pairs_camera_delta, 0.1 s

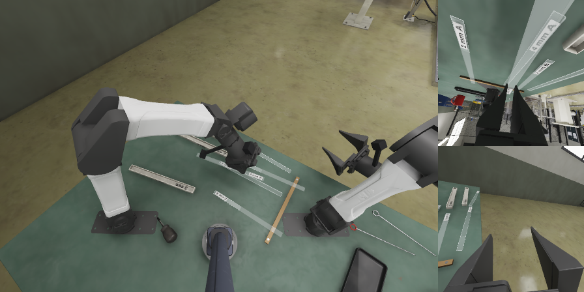R 379 -16 627, -53 -55 64, 69 -72 -4, 75. L 80 81 645, 56 66 50, 40 -74 54, 14. Camera 1435, 0 -58 -82

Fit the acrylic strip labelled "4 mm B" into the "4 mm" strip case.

R: position x=+0 y=+0 z=+0 | L: position x=-20 y=-36 z=+19 rotation rx=+0.1 ry=+1.0 rz=+1.2 grip=-10
